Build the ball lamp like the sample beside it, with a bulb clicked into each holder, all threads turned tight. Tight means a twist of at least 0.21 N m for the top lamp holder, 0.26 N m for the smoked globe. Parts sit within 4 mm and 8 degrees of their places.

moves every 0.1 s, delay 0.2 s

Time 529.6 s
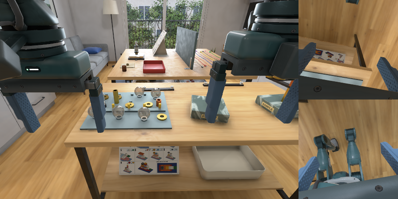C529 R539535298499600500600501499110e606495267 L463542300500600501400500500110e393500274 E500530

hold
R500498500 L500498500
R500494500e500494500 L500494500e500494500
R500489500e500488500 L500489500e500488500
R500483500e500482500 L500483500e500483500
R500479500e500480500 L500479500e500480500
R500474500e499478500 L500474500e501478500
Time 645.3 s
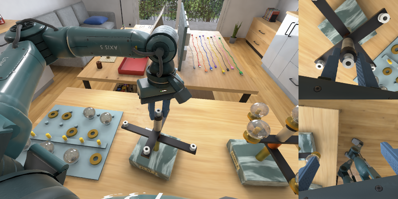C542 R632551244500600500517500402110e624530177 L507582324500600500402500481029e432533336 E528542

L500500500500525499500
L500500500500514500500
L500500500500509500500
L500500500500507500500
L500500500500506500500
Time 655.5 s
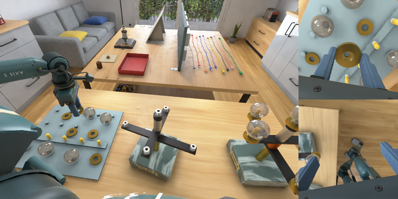C542 R632551244500600500517500402110e624530177 L428609355500600500519500402042e382539296 E528542

L555487480500510500500
L552487480500510499500e518500527
L549487480499509499500e521498528
L543487483499508500500e522498527
L535489487500507500500e520499523
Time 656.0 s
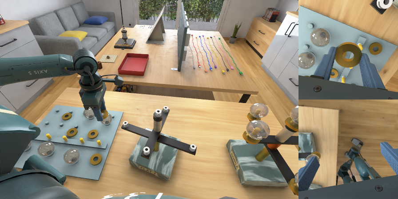C542 R632552244500600500518500402110e624531177 L457603344500600500501500400042e389541307 E528542

L523493491500504499500e513498514
hold
L501499499500501500500
hold
L500500500500500500500
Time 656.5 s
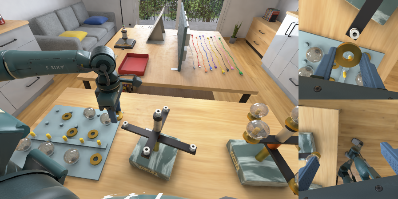C542 R632552244500600500517500402110e624531177 L470598339500600500493500400042e397539317 E528542

L506502499
L516505497
L519508496
L516512497
L509511498
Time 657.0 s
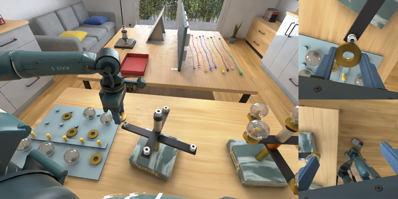C542 R632552244500600500517500402110e624531177 L474600338500600500492500400042e400539319 E528542

L504506499
hold
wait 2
L499501500
L499503500
L499504499
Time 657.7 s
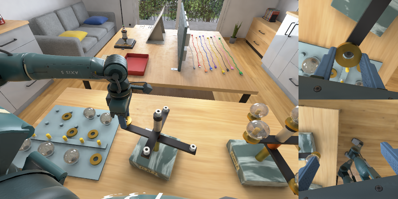C542 R632552244500600500517500402110e624531177 L478603337500600500493500400042e404541322 E528542

L500505499
L500505500
L500505501
L500505500
L500505500
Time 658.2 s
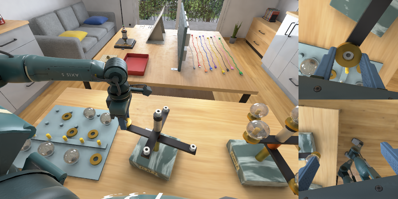C542 R632552244500600500517500402110e624531177 L477606337500600500493500400042e404541322 E528542

L500505500
L500505500
L500504499
L500500500
hold
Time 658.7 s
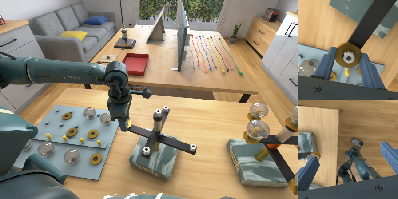C542 R632552244500600500517500402110e624531177 L477608337500600500493500400042e404542322 E528542

hold
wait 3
L500500500500500500516
hold
hold
L500499500
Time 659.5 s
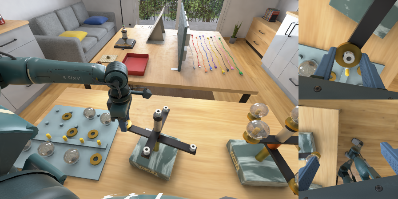C542 R632552244500600500517500402110e624531177 L477608337500600500493500400042e404542322 E528542

hold
hold
hold
L500491500
L498480500
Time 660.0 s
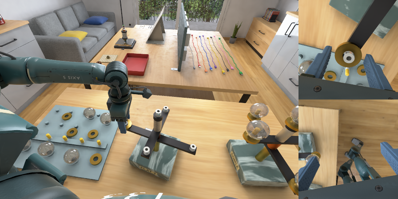C542 R632552244500600500517500402110e624531177 L477608337500600500493500400058e404542322 E528542

L486473500
L471471502500499500500
L456478502500498500500
L446488502500498500500
L442499502499498500500
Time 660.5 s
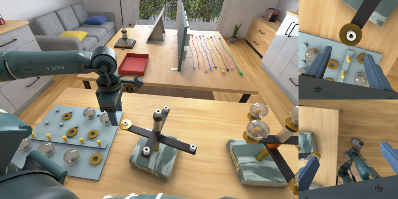C542 R632552244500600500518500402110e624531177 L469596338501600500493501400058e398539317 E528542

L441507503500498501500
L442515503500498501500
L444520503500498500500
L445523503500498500500e486500464
L446525503500498501500e489501469
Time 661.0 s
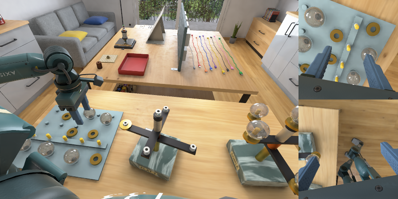C542 R632552244500600500517500402110e624531177 L437599339501600500497500400058e380538292 E528542

L446525503500498501500e493500475
L446525503500498500500e495497479
L446523503500498500500e496499483
L449520502501498500500
L458516502
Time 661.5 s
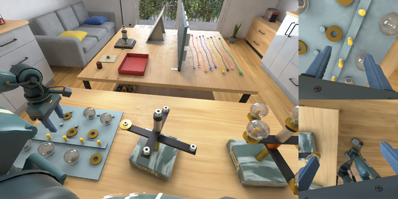C542 R632552244500600500517500402110e624531177 L407613341501600499501499400058e375538276 E528542

L469511501500499501500
L483506501
hold
hold
hold
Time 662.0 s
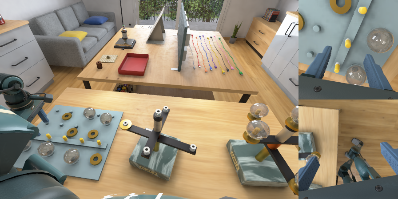C542 R632552244500600500517500402110e624531177 L390619341500600500503500400058e374537272 E528542

L500509500500500500471
L500519500
L500527499
L501529500
L500525500
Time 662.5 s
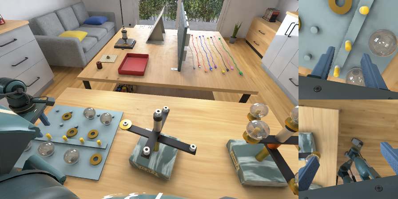C542 R632552244500600500517500402110e624531177 L391625341500600500503500400043e375537274 E528542

L500518500e501504508
L500510499
hold
L500500500
hold
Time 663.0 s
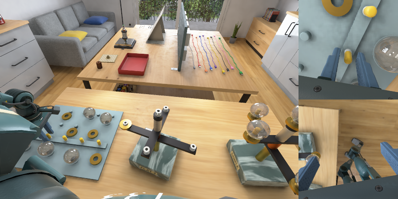C542 R632551244500600500517500402110e624530177 L391634341500600500503500400029e376538279 E528542

L500500500500500500471
hold
hold
hold
hold
hold
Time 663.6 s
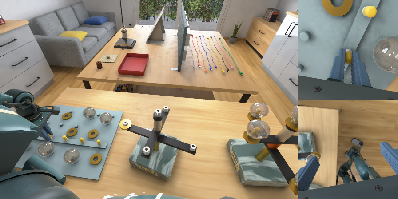C542 R632551244500600500517500402110e624530177 L391634341500600500503500400012e376538279 E528542

L500498500
L500490501
L502481500500499500500
L513472499500493500500
L525466498500487500500
L537466498500483500500e498501493
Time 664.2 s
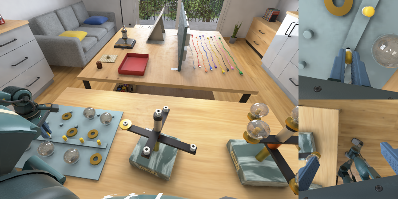C542 R632551244500600500517500402110e624530177 L391630341500600500504500400012e375538277 E528542

L546469497500482500500e500504501
L550473497500481500500
L552477496499481500500
L554481496499481500500
L555483496500481500500
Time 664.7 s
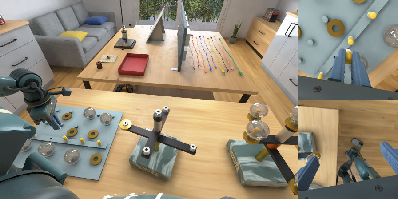C542 R632552244500600500518500402110e624531177 L411613340500600501533501406012e375538276 E528542

L555485496500481499500
L555487496500480499500
L555487496499480500500
L555486497499481500500
L553486497500482500500
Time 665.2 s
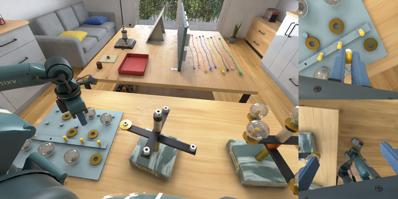C542 R632552244500600500517500402110e624531177 L441604338500600501564500423012e381539293 E528542

L548487497500483500500
Re500500501 L539488497500485500500e527496531
L529491498500489499500
L516495500500494499500
hold
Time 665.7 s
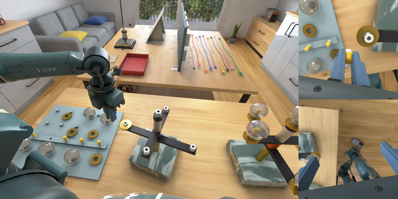C542 R632552244500600500518500402110e624531177 L468597336499600500585501447012e396539315 E528542

L500500500
hold
L501500500
L507503502
L514505504
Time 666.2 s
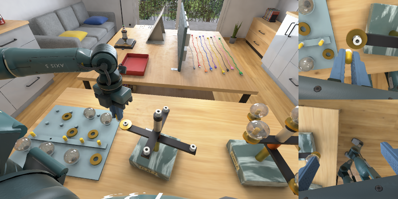C542 R632552244500600500517500402110e624531177 L472595335500600500588500452012e398538318 E528542

L513508504
L509510503
L504507501
hold
hold
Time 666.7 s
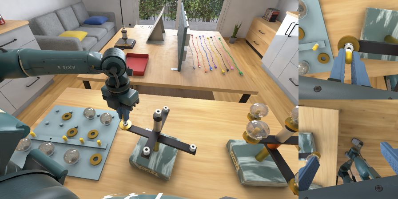C542 R632552244500600500517500402110e624531177 L478599337500600500587500451012e403539321 E528542

L500500500
L500502500
L500504500
L500505500
L500505500
L499505500
L499505500
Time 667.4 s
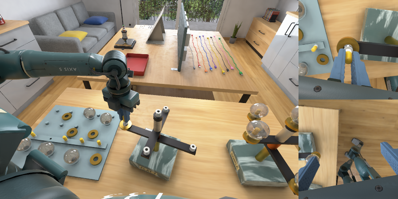C542 R632552244500600500517500402110e624531177 L478601337500600500587500451012e403540322 E528542

L500500500
hold
hold
hold
hold
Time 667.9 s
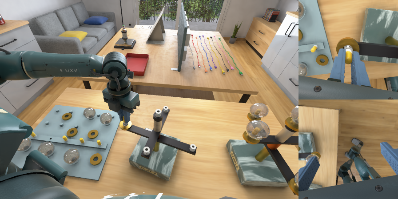C542 R632552244500600500517500402110e624531177 L478602337500600500587500451012e404540322 E528542

hold
L499504500
L500509500
L500513499
L500516499
L500516500
hold
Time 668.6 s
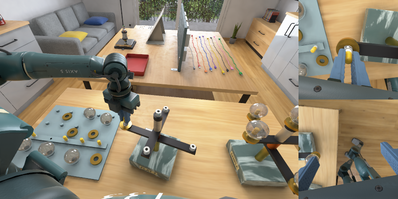C542 R632552244500600500518500402110e624531178 L478602338500600501587500452012e404540323 E528542

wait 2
L499511500
L499507500
L499503500
L499499500499500501500
L499498500
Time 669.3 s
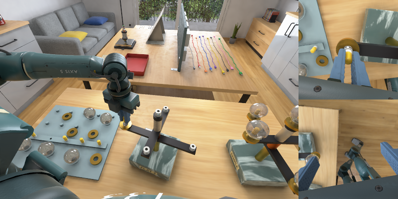C542 R632552244500600500517500402110e624531178 L478602337501600501587500451012e403540322 E528542

hold
hold
L499499500499500500517
L499500500
hold
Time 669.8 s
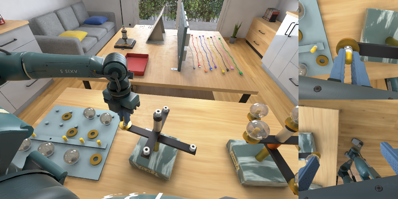C542 R632552244500600500517500402110e624531177 L478602337500600501587500451012e404540322 E528542

hold
hold
hold
hold
L500491500500500500540
L499480500500499500540
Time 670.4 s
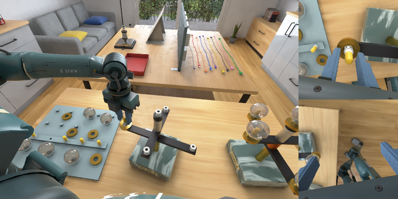C542 R632552244500600500518500402110e624531177 L477602337500600500587500451029e404540322 E528542

L493472500500497500540
L483470499500494501532
L466475498500490501500
L450482497500486500500
L442490496500485500500
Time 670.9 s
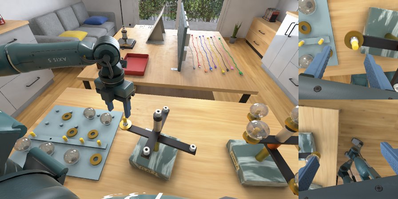C542 R632552244500600500517500402110e624531177 L472590337500600500590500457065e400538319 E528542

L441497496500485500500
L442505496500485500500
L442511497500485501500e476505446
Re501501501 L442516497500485501500e482506450
L444520497500485501500e486505452
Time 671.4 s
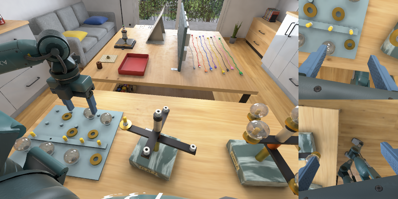C542 R632552244500600500517500402110e624531177 L441588335501600500599499484074e381538293 E528542

L446524497500485500500e491503457
L446526497500485500500
L446526498500485501500
L446526497500485501500
L445525497500485501500e499501477
